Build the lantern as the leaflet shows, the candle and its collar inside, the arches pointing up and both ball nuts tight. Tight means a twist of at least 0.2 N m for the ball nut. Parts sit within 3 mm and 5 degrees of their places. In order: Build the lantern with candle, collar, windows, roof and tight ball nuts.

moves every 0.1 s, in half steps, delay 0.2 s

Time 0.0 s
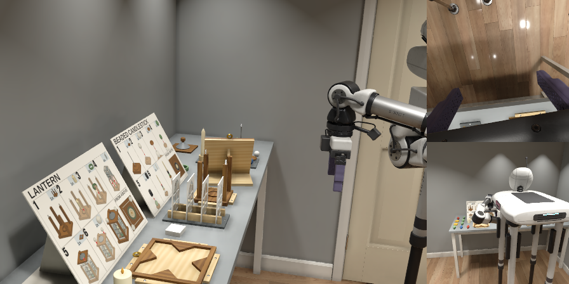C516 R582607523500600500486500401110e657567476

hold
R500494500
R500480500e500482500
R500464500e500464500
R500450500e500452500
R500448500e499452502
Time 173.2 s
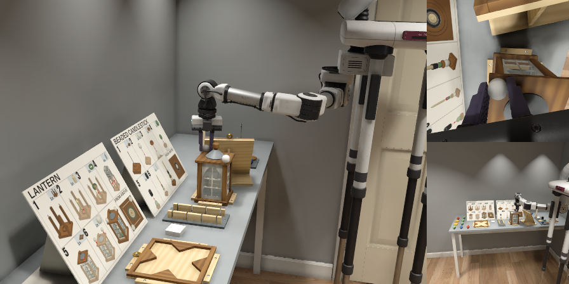C516 R495627649499600500599501485026e585579633

R500502500501620498500e496504502
R501502503500620500500
R501502503500618500500
R502502501500608500500
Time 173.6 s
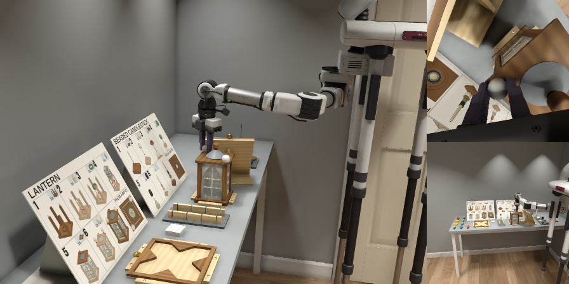C516 R495627649500600501555501417026e584579633

R500502500500568500500
hold
R500502500500504500500
hold
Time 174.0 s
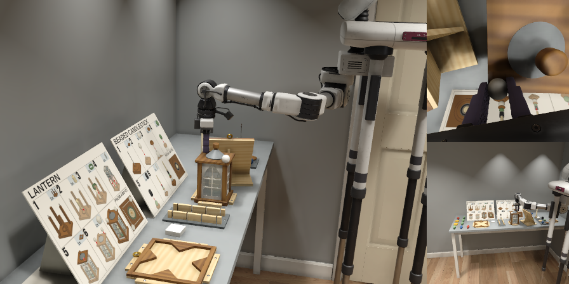C516 R495627649500600501498501400026e584579633

hold
R501502503498500499510
hold
hold
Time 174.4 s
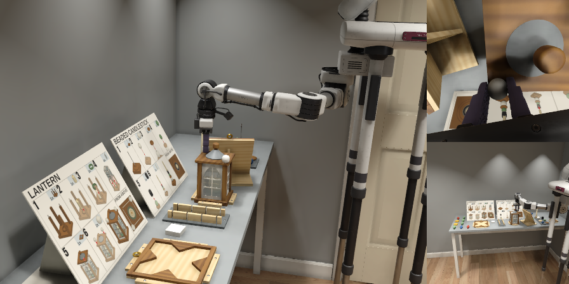C516 R495627649500600501497501400026e584579633

R500502500
R499498497500488500500
R501498498500448500500
R500498500500408500500
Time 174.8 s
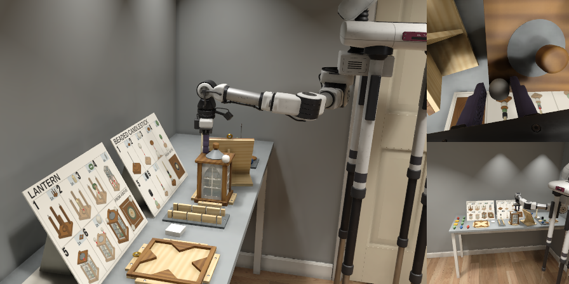C516 R495627649500600500499500400036e584579634

R500500500500386500500e501508498
R498500499500382500500
R500500500500382500500
R500500500499382502500
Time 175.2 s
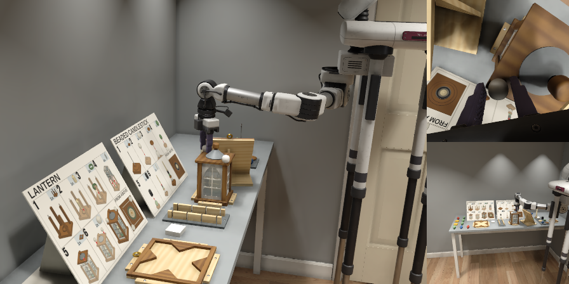C516 R495627649500600501565500424036e584580633

R500500500499382502500
R500500500500382500500
R500500500500380500500
R500500500500380500500
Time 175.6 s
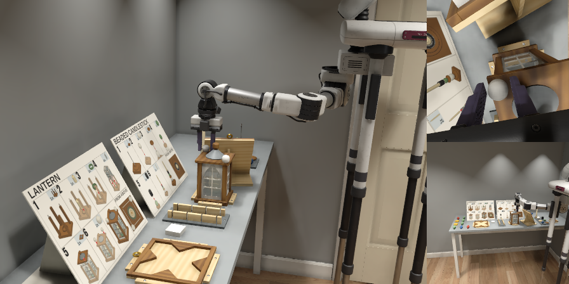C516 R495627649499600500600501497036e584580633

R500500500500382500500
R500500500500382500500e500508500
R500500500500382500500
R500500500499382502500
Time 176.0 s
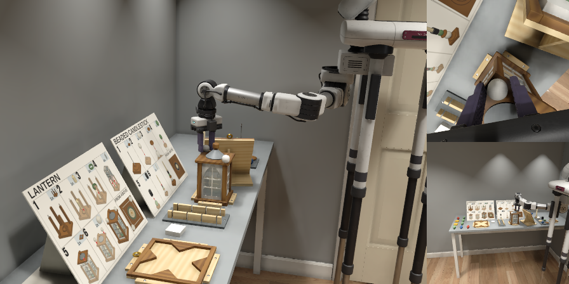C516 R495627649500600500569500572036e584580633

R499498502499382502500
R502500501500382500500
R500500500500382500500
R500500500500382500500
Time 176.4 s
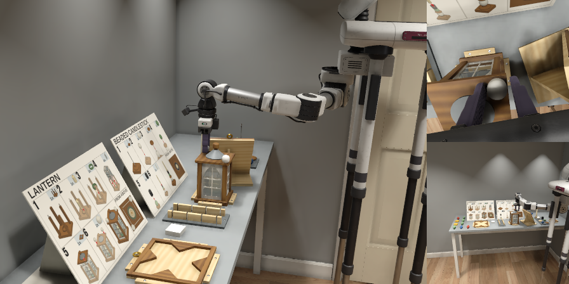C516 R495627650500600499493501600036e584580634

R499498502500382500500e497506501
R500500500500382500500
R500500500500382500500
R500500500500382500500
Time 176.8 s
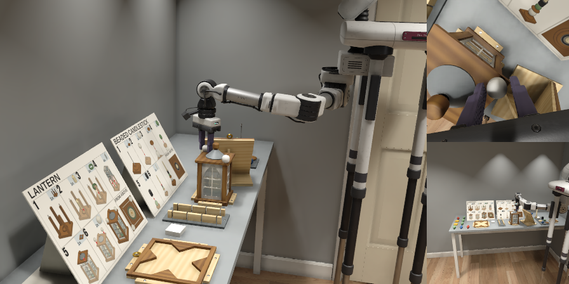C516 R495627650501600500422501562036e583581634

R502500501500382500500
R502500501500380500500
R500500500498380499500
R500500500498382499500
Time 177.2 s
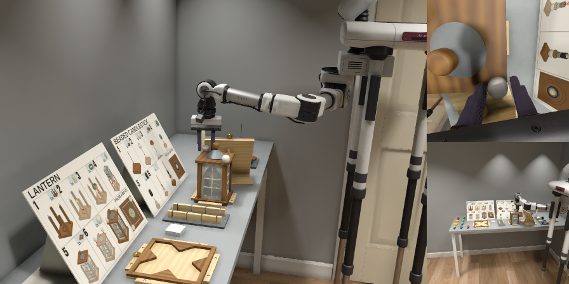C516 R495627650501600500401501484036e584581634

R500500500500382500500
R500500500500402500485
R500500500500480500500
R500500500500562500500
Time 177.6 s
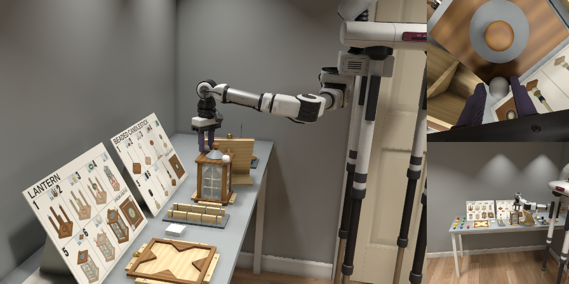C516 R495627650500600501442501418036e584581634

R500500500500606500500
R500500500500614500500
R502500501500614500500
R502500501500614500492
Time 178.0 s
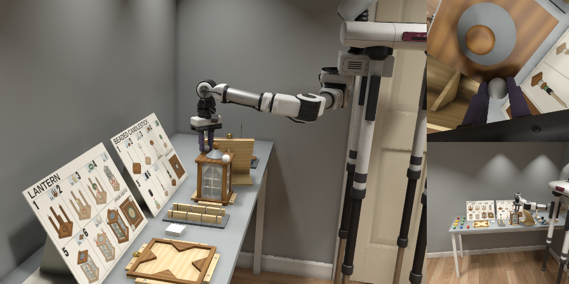C516 R495627650501600500407501462026e583580634

R502500501500614500500
R499500502500614500500e500512500
R499500502502614501500
R499500502502614501500
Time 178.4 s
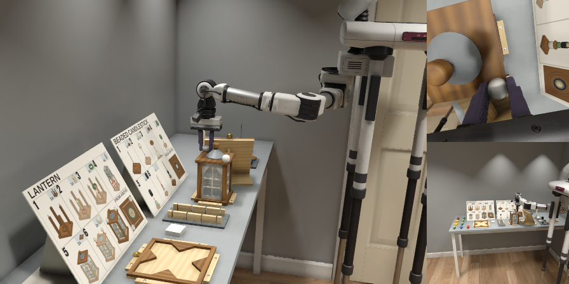C516 R495627649501600499408501540026e584580634

R499500502502614501500
R501500503500614500500
R501500503500612500500
R499500502503612499500
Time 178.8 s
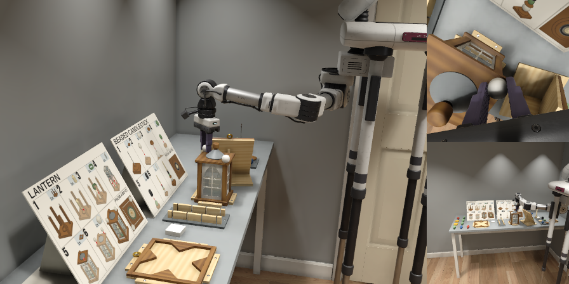C516 R495627649500600499465501594026e584580634

R499500502503614499500
R499500502503614499500
R501500503500614500500
R501500503501614498500
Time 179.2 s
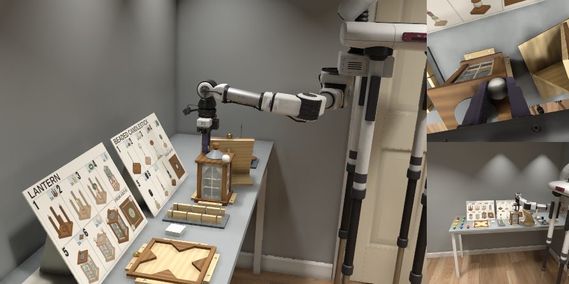C516 R495627649499600499542501591026e584580633

R501500503501614498500
R501500503501614498500
R501500503500614500500e498508499
R501500503500616500500
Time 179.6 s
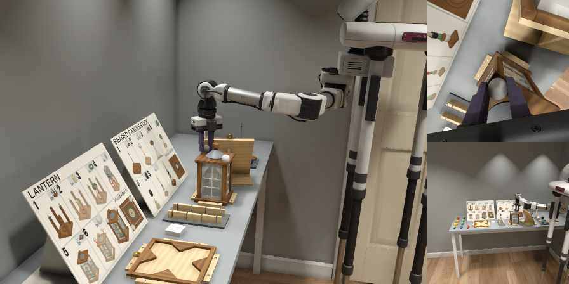C516 R495627650499600500594501534026e584579633

R500500500501616498500
R498500499500604500500
R498500499500566500500
hold
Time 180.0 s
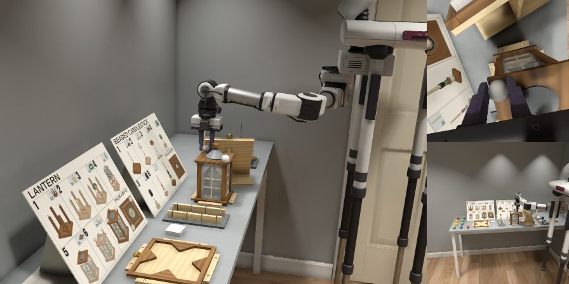C516 R495627650500600500591500459027e584580633

hold
R499500502500502500518
hold
hold
hold
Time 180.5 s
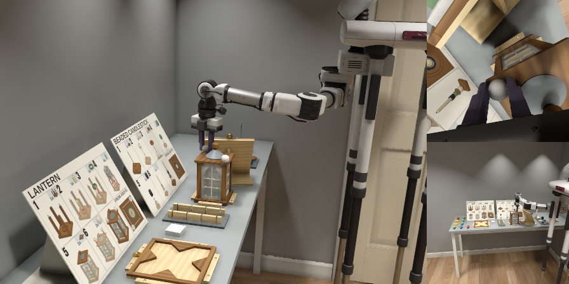C516 R495627650500600500586500448026e584579633

hold
hold
R501478498
R501452498499498504500
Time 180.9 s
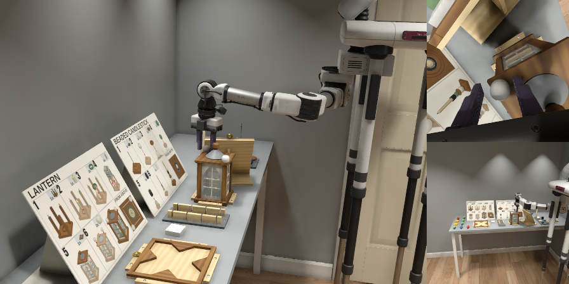C516 R495627650500600500585500448044e584579633

R503428499494490520500
R504422501490482537500
R506430502487476549500
R505444503486472555500e578502467
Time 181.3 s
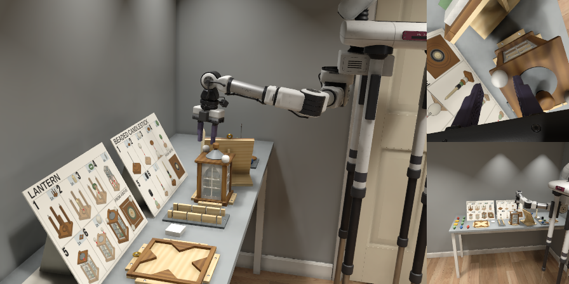C516 R496615650487599496588510453044e590574630

R506452506486472558500e575510472
R506456506486474555500e570514476
R506462502488478545500e548510486
R503472502493484533500
